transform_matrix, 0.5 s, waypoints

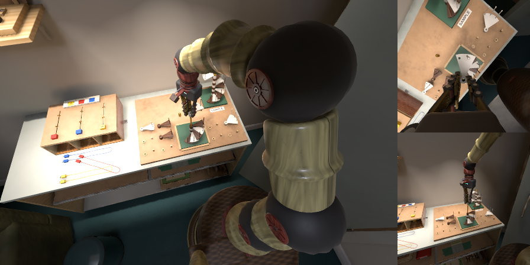R 523 125 232, 1 0 -100, -74 -67 -1, 17. Camera 42 180 876, 49 -10 -86, -19 -98 0
matrix: 0.671 -0.742 0.010 0.523 -0.742 -0.671 0.003 0.125 0.005 -0.010 -1.000 0.232; gripper: 0.017

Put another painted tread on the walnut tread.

matrix: 0.671 -0.742 0.011 0.523 -0.742 -0.671 0.003 0.126 0.005 -0.010 -1.000 0.175; gripper: 0.000
